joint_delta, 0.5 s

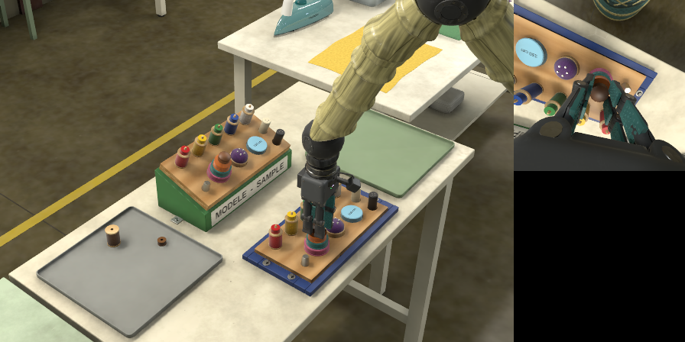R joints 142 -14 -16 125 48 -28 156, 593 -280 94, 0 0 -100, 42 91 0, 27. Torso joints 658. Base. Camera 577 1019 1204, 9 -80 -60, -99 -12 0

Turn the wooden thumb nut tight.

R498497497500510497548473 B500500500
